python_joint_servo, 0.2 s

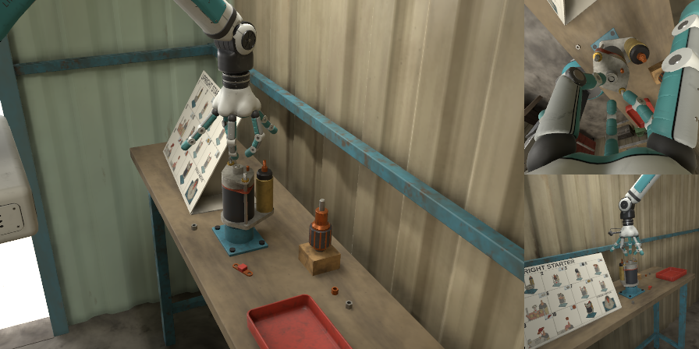R joints -20 44 89 0 48 112, 623 203 245, -1 -1 -100, -4 -100 1, 39, tips 0 -27 147, 111 -36 131, 17 22 146, -16 22 147, -111 -36 131. Torso joints 898. Camera 132 -825 757, 42 78 -45, 88 -47 0
arm.servo_j([-0.346, 0.767, 1.546, -0.002, 0.835, 1.953])
arm.gripper.move(0.039)
arm.move_thumb(0.000, -0.027, 0.147)
arm.move_index(0.111, -0.036, 0.131)
arm.move_middle(0.017, 0.022, 0.146)
arm.move_ring(-0.016, 0.022, 0.147)
arm.move_little(-0.111, -0.036, 0.131)
torso.move(0.898)

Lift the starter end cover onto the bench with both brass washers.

arm.servo_j([-0.345, 0.819, 1.546, 0.006, 0.773, 1.999])
arm.move_thumb(0.000, -0.028, 0.147)
arm.move_index(0.113, -0.037, 0.129)
arm.move_ring(-0.017, 0.022, 0.147)
arm.move_little(-0.114, -0.037, 0.128)
